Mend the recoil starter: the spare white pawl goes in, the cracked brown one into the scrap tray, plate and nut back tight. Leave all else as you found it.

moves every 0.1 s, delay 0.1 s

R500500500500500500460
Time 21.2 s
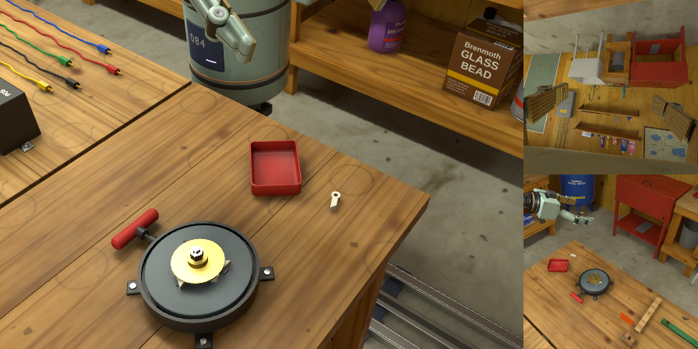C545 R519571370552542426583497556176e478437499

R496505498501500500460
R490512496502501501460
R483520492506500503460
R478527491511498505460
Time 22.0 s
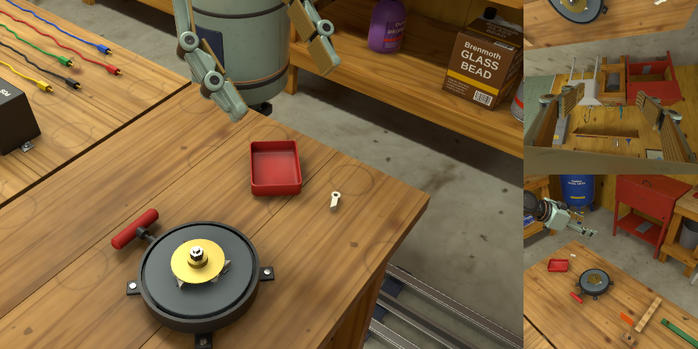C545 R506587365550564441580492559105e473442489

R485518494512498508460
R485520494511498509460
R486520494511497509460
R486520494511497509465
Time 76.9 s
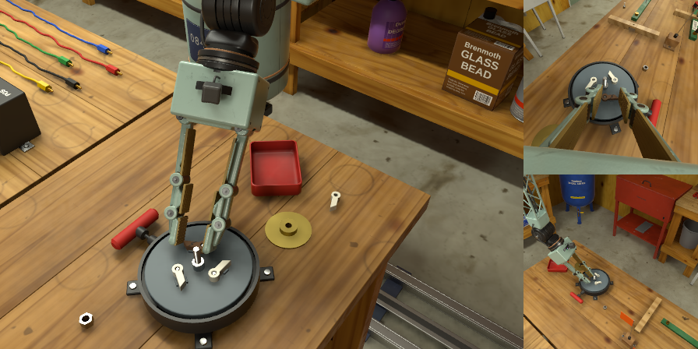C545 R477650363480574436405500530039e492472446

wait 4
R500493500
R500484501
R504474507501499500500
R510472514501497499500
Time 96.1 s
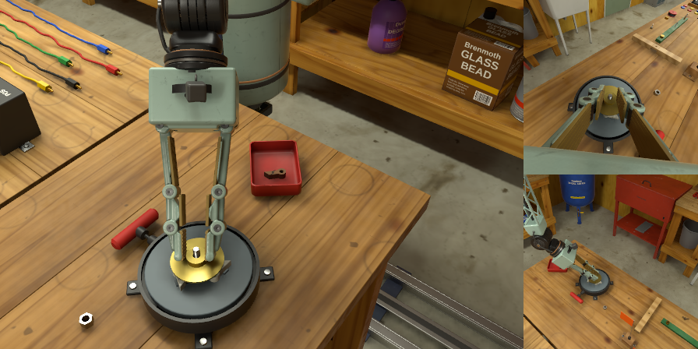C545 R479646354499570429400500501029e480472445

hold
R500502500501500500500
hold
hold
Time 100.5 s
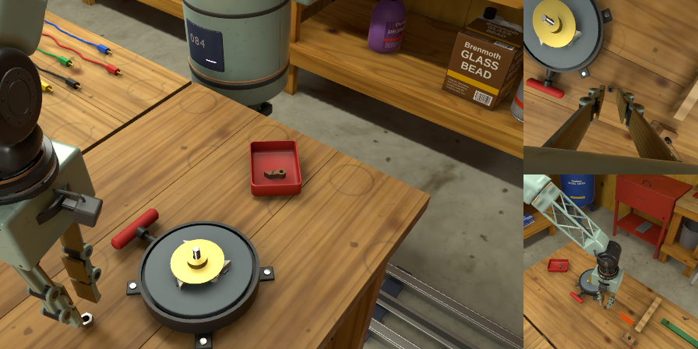C545 R440652336500600500463500407028e456496428

R500507500
R500514500
R500519500500501500500
R500517501
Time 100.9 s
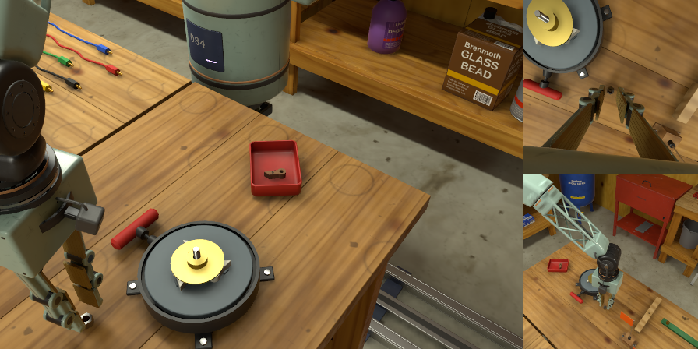C545 R440657336500600500462501407028e456499426

R500514501
R500510500
R500505500
R500501500
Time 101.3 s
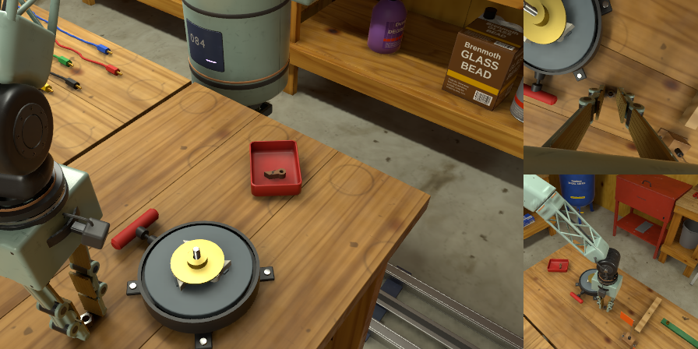C545 R440662336500600500462500407028e456501425

hold
R500499500500500500472
hold
hold
hold
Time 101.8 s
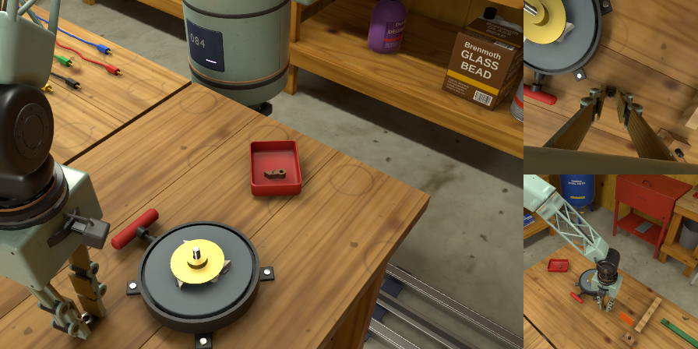C545 R440662336500600500462500407017e456501425

hold
hold
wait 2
R501493500500499500500
R504486501500497500500
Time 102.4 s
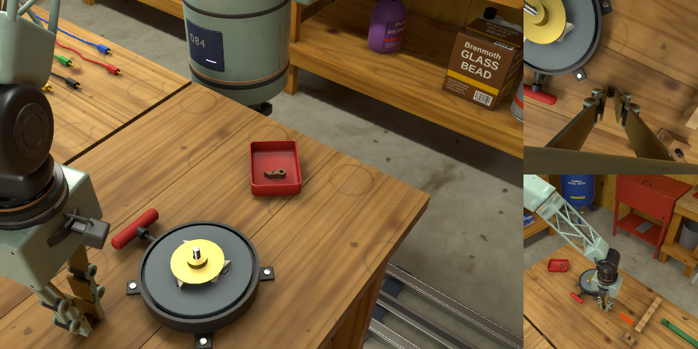C545 R440661336500600500462500407016e456501425

R509480504500490500500
R515479506500482500500
R520478508500475500500
R523480510501469500500
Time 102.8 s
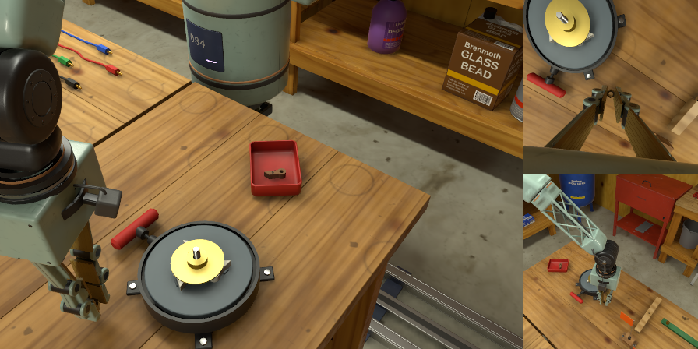C545 R446652338500600499487499401016e460493430

R524482510501466500500
R525483511501466500500
R526484511501466500500
R526486512501465499500
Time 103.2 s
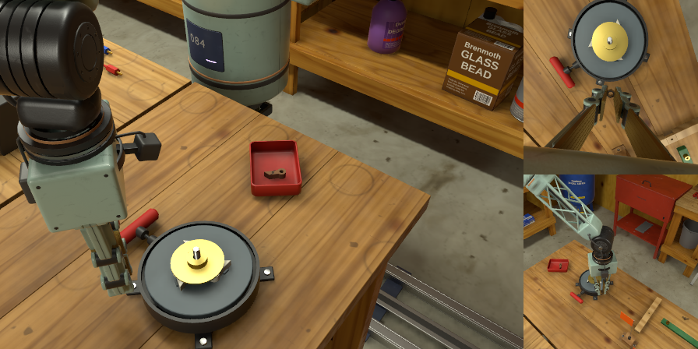C545 R455645343499600499532499405016e465487434

R527487511501465499500
R527488512501466499500
R527490512501467500500
R527492512501468500500
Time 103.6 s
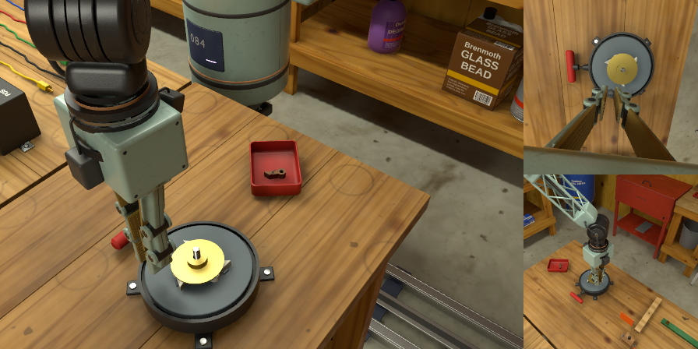C545 R468639348500600499580500439016e474478440

R526495511501473499500
R524498509501480499500
R516503506501489499500
R509507504501495499500
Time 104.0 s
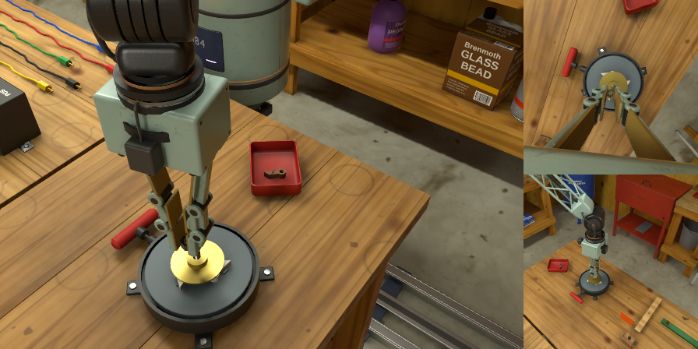C545 R478637352499600499594500466016e479476442

R503506502
hold
hold
hold
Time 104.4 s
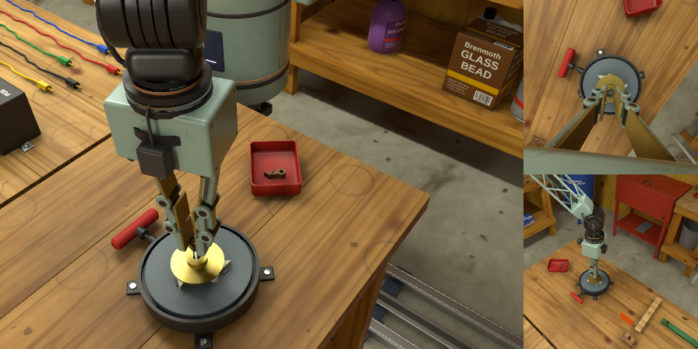C545 R479639353500600500595500468016e480476441

R500501500
R500503500
R500504499
R500505500
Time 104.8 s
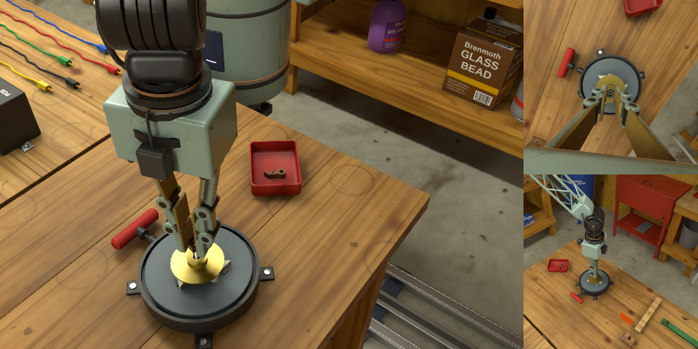C545 R479640353500600500595500468016e480477441

R500505500
R500505500
R500505500
R500505500
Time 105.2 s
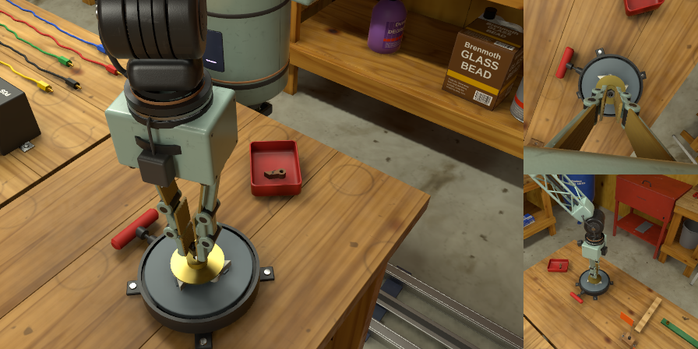C545 R479642353500600500595500468016e480478440

R500505500
hold
hold
R500502500500517500500
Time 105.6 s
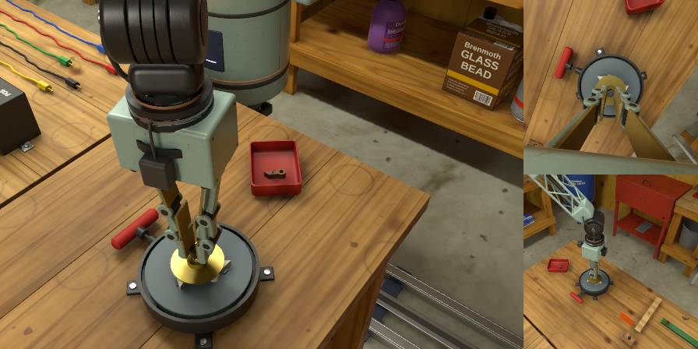C545 R479644353500600500595500468016e480479439

R500502500500535501500
R500502500500541500500
R500502500500541500500
R500502500500542500500
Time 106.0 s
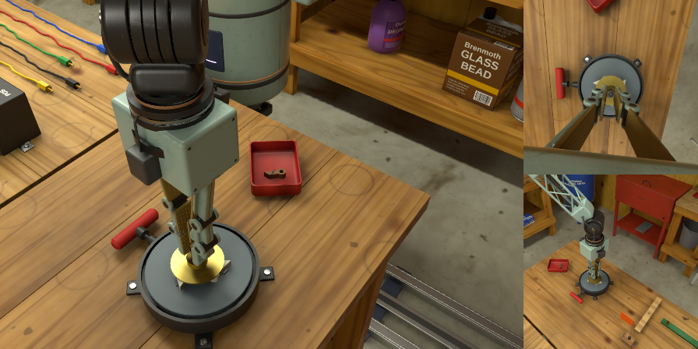C545 R479644353500600500569500428016e480479439

R500502500500542500500
R500502500500541500500
R500502500500541500500
R500502500500542500500
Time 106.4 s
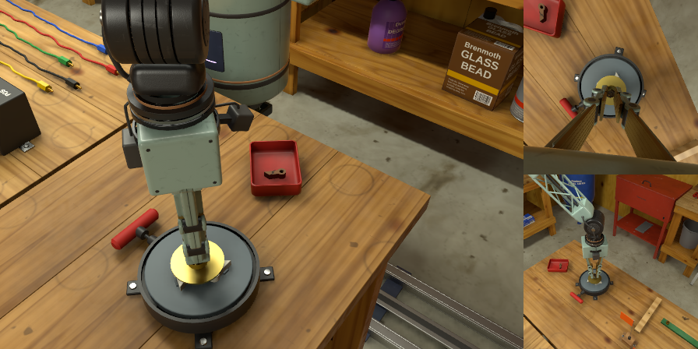C545 R479644353500600500506500400016e480479439

R500502500500542500500
R500502500500541500500
R500502500500541500500
R500502500500542500500
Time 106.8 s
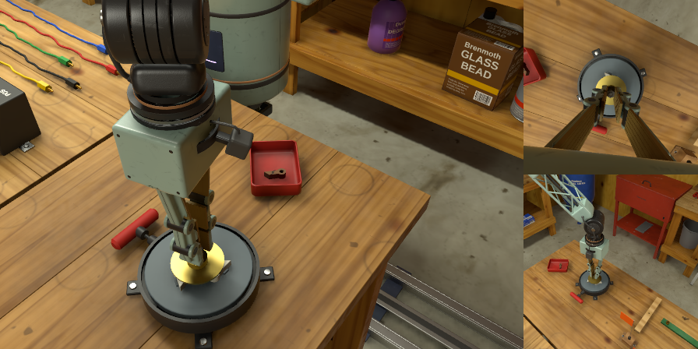C545 R479644353500600500446500416016e480479439

R500502500500542500500
R500502500500542500500
R500502500500542500500
R500502500500541500500
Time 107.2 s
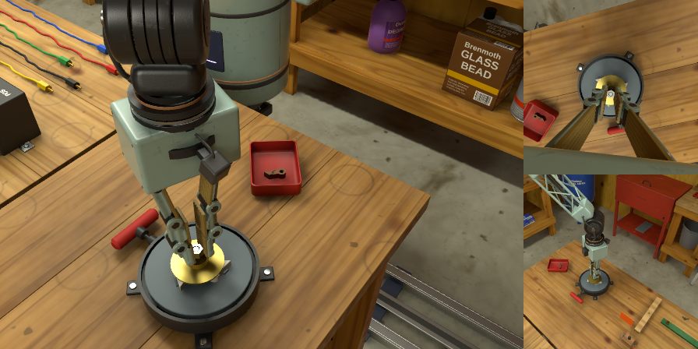C545 R479644353500600500407500464016e480479439

R500502500500541500500
R500502500500542500500
R500502500500542500500
R500502500500541500500
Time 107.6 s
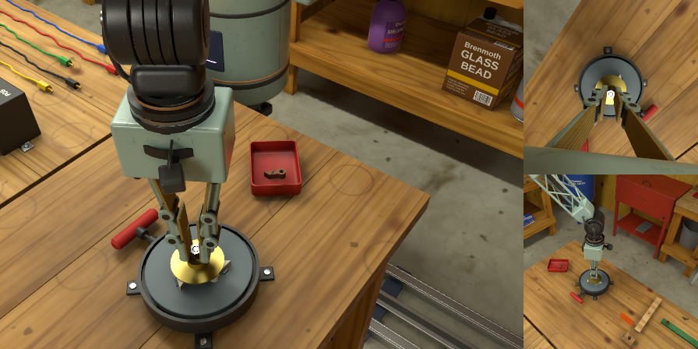C545 R479644353500600500403500525016e480479439

R500502500500541500500
R500502500500542500500
R500502500500542500500
R500502500500542500500
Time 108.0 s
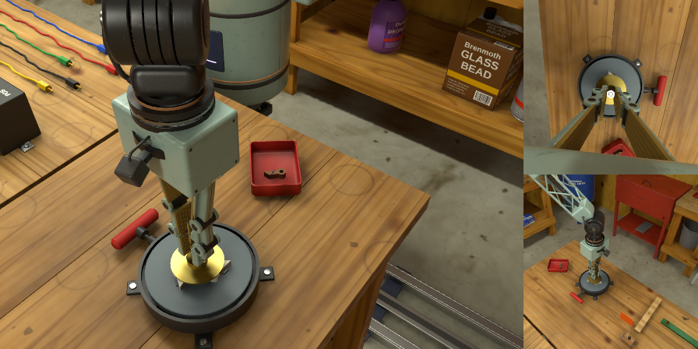C545 R479644353500600500431500572016e480479439

R500502500500541500500
R500502500499541500500
R500502500500542500500
R501502500500542500500
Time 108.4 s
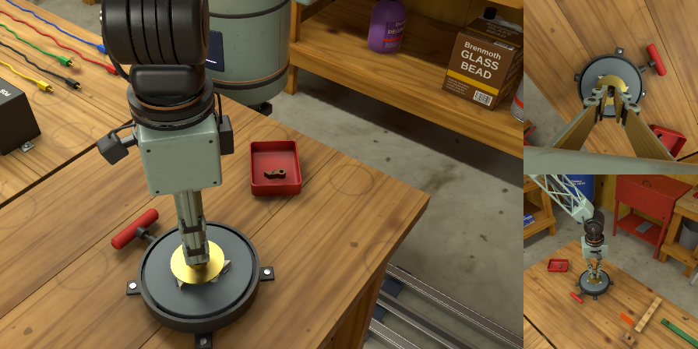C545 R479644353500600500494500600016e480479439

R500502500500541500500
R500502500499541500500
R500502500500542499500
R500502500500542499500
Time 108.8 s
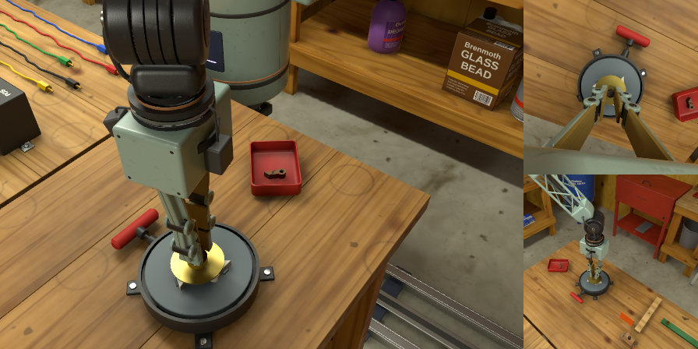C545 R479644353500600500554500584016e480479439

R500502500500541500500
R501502500500538500510
R500502500500524500500
hold
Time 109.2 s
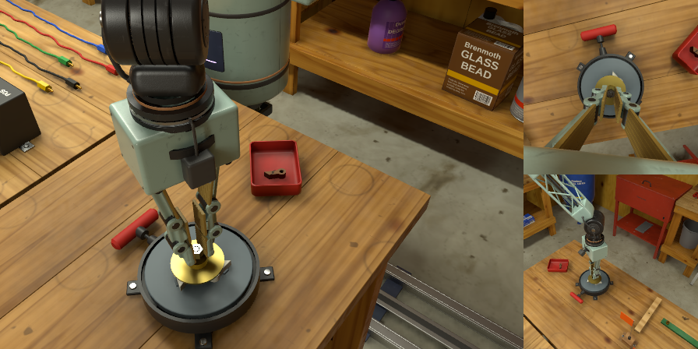C545 R479644353500600500587500549016e480479439

R500502500500501500500
hold
hold
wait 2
R500500500500483500500
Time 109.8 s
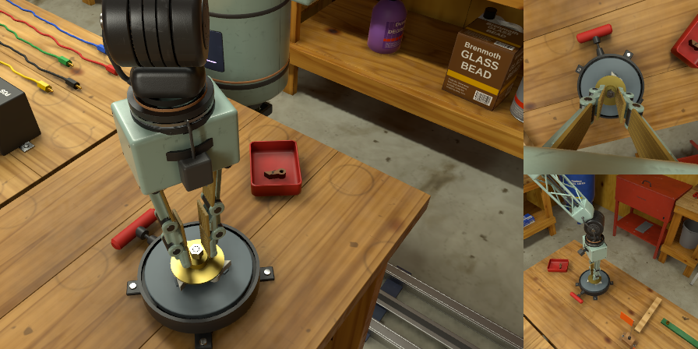C545 R479644353500600500589500546026e480479439

R500500500500466500500
R500500500500460500500
R500499500500459500500
R500499500500459500500
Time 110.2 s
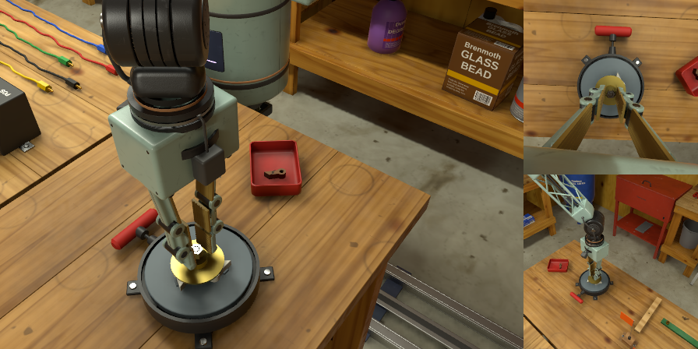C545 R479644353500600500563500577026e480479439

R500500500500459500500
R500500500500460500500
R500500500500460500500
R500500500500459500500
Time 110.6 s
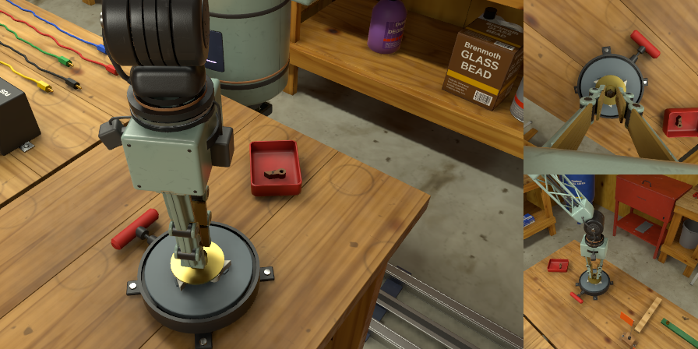C545 R479644353500600500499500600026e480479439

R500500500500459500500
R500500500500460500500
R500500500500460500500
R500500499500460500500
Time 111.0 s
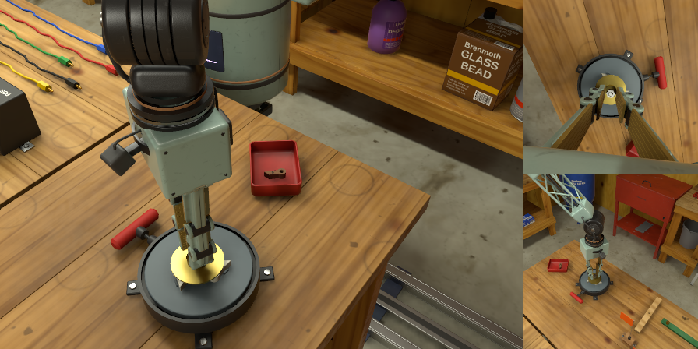C545 R479644353500600500447500585026e480479439

R500500500500460500500
R500500500500459500500
R500500500500459500500
R500500500500460500500
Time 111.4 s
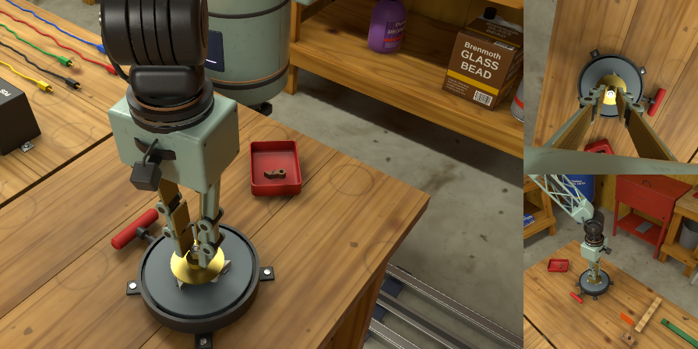C545 R479644353500600500407500538026e480479439

R500499500500460500500
R500499500500460500500
R500500500500460500500
R500500500500459500500
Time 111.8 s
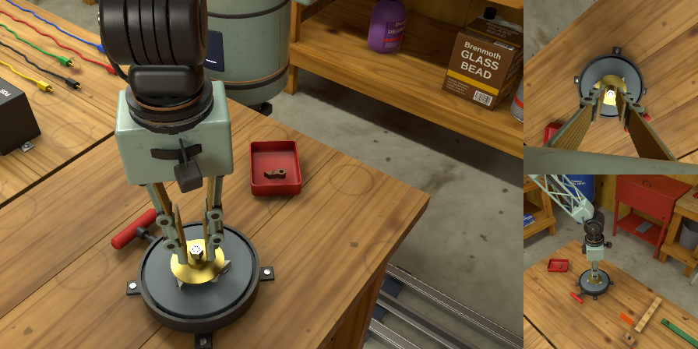C545 R479644353500600500403500478026e479479439

R500500500500459500500
R500500500500460500500
R500500500500460500500
R500500500500460500500
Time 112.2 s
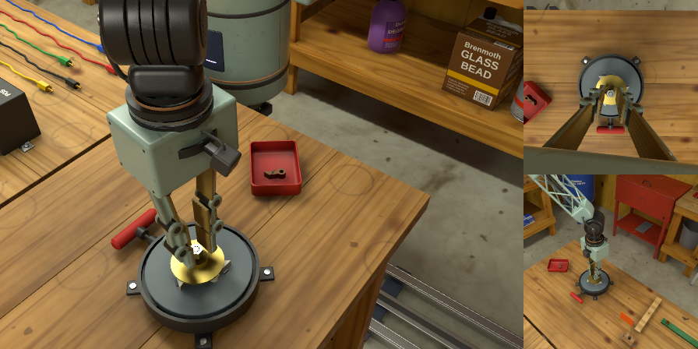C545 R479644353500600500440501420026e479479439

R500500500499459500500
R500500500499459500500
R500500500500460500500
R500500500500460500500
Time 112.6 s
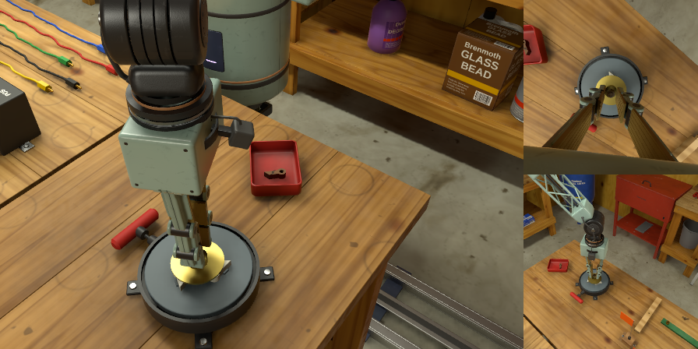C545 R479644353500600500490500400026e480479439

R500500500500460500500
R500499500500460500500
R500499500500459500500
R500500500500459500500
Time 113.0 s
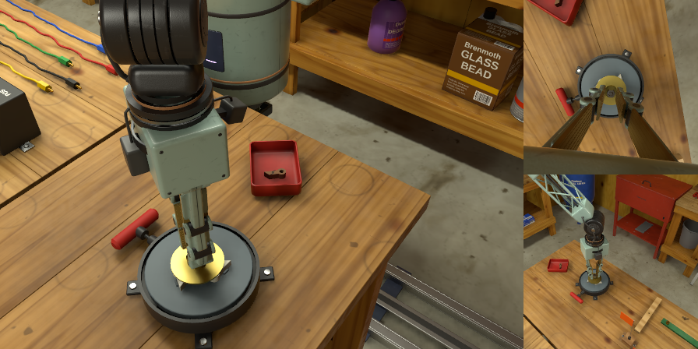C545 R479644353500600500556500417026e480479439

R500500500500465500500
R500500500500481500500
R500500500500494500500
hold
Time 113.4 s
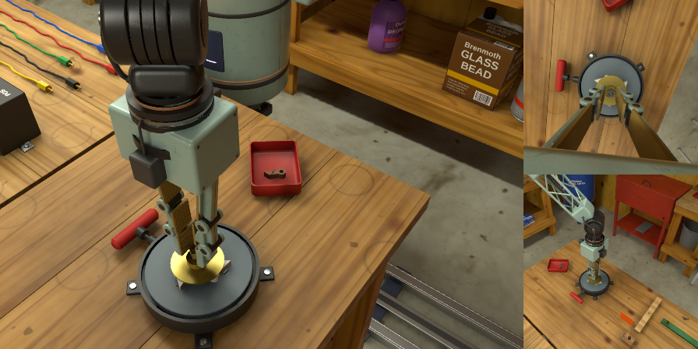C545 R479644353500600500584500446026e480479439

R500500499500501500474
R500500500
hold
hold
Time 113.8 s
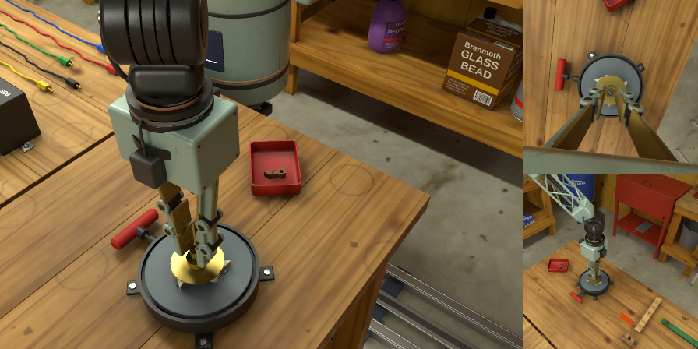C545 R479644353500600500584500446017e480479439

hold
hold
hold
hold
R500500500500517500500
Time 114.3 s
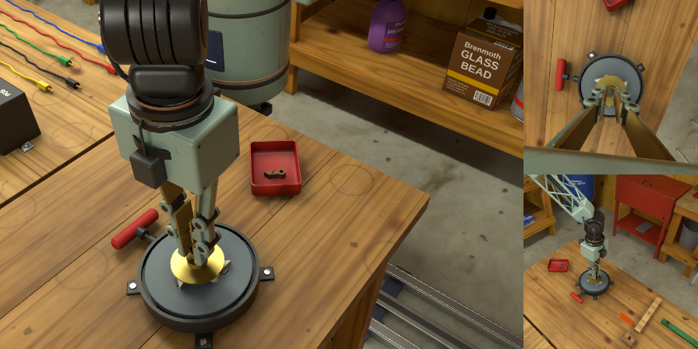C545 R479644353500600500584500446016e480479439

R500500500500534500500
R500500500500540500500
R500500500500540500500
R500500500500541500500
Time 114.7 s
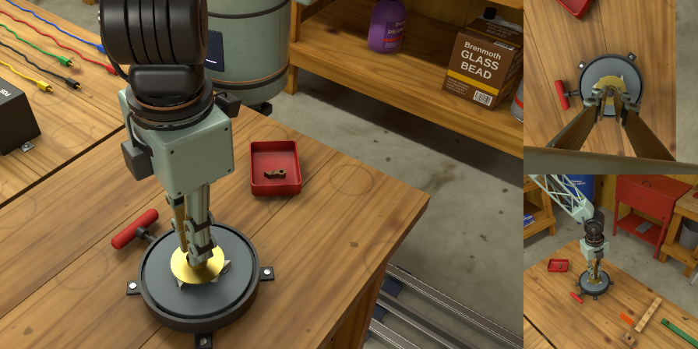C545 R479644353500600500549500413016e480479439

R500500500500541500500
R500500500500540500500
R500500500500540500500
R500500500500540500500
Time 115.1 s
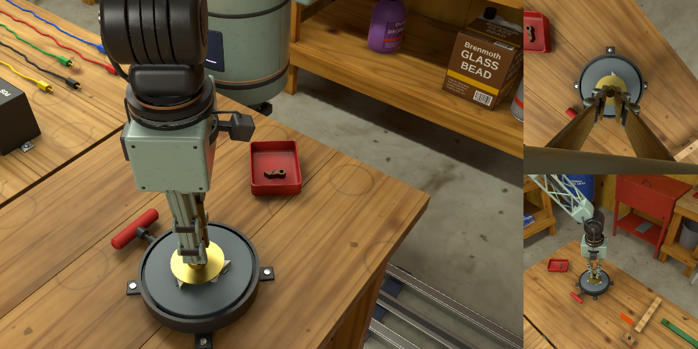C545 R479644353500600500490500401016e480479439

R500500500500541500500
R500500500500541500500
R500500500500540500500
R500500500500540500500
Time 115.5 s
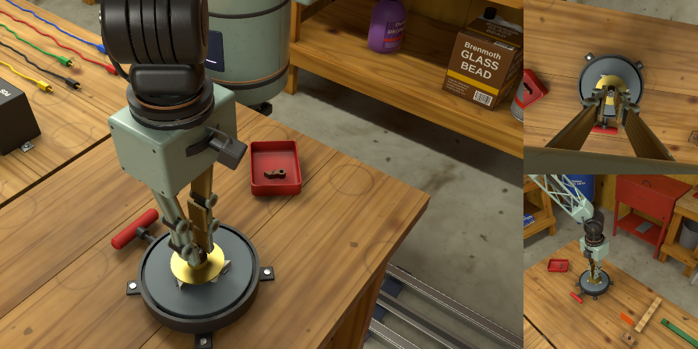C545 R479644353500600500434500425016e480479439

R500500500500541500500
R500500500500541500500
R500500500500540500500
R500500500500540500500
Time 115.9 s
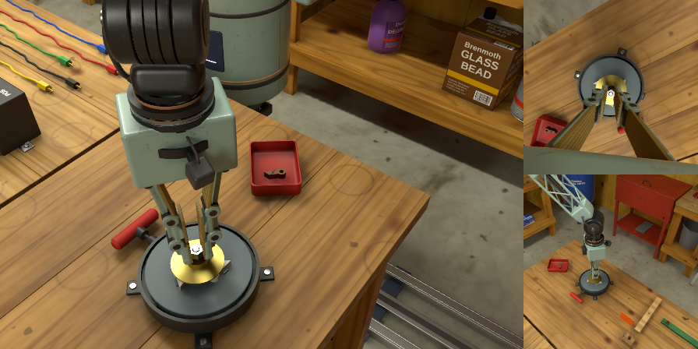C545 R479644353500600500401500485016e480479439

R500500500500540500500
R500500500500540500500
R500500500500541499500
R500500500500541499500
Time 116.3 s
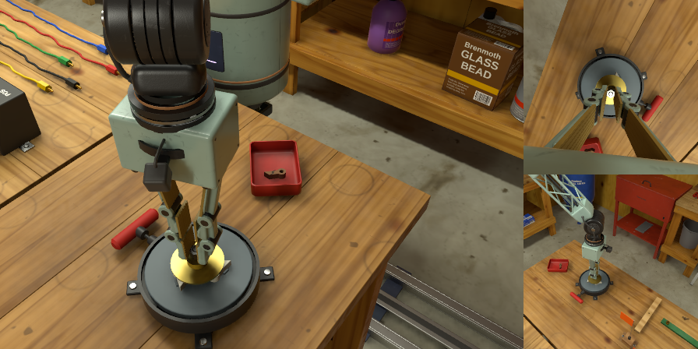C545 R479644353500600500408500538016e480479439

R500500500500540500500
R500500500500540500500
R500500500500541500500
R500500500500541500500
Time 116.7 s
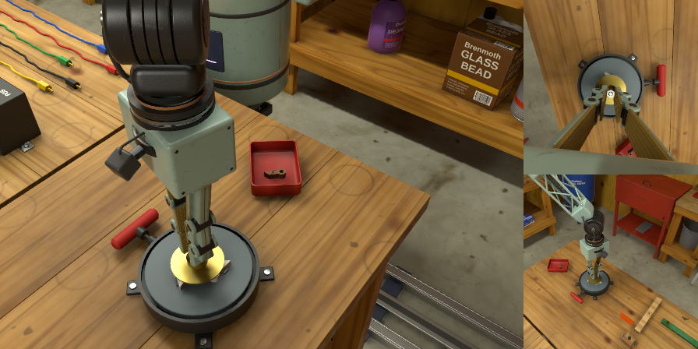C545 R479644353500600500454500589016e480479439

R500500500500540500500
R500500500500540499500
R500500500500540500500
R500500500500541500500
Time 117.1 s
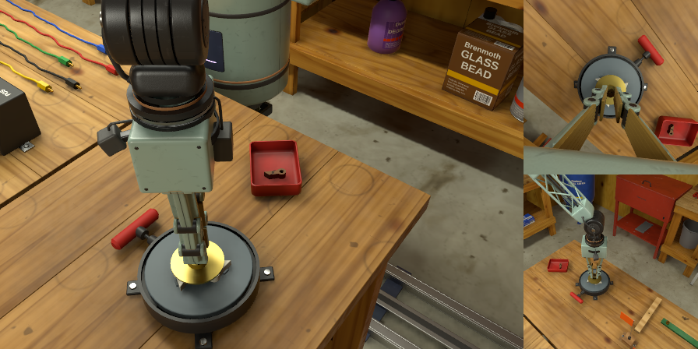C545 R479644353500600500514500599016e480479439

R500500500500541500500
R500500500500540500500
R500500500500540500500
R500500500500541500500
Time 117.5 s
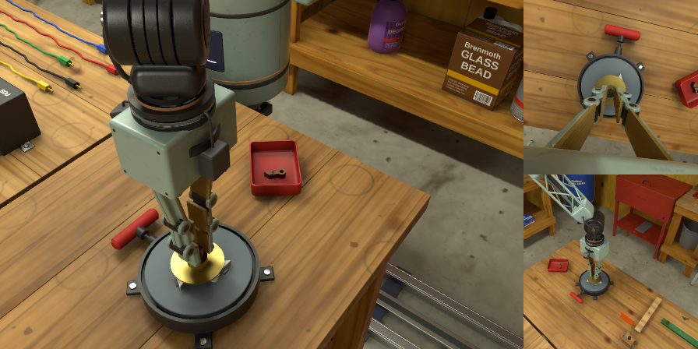C545 R479644353500600500563500578016e480479439

R500500500500536500510
R500500500500520500500
hold
hold
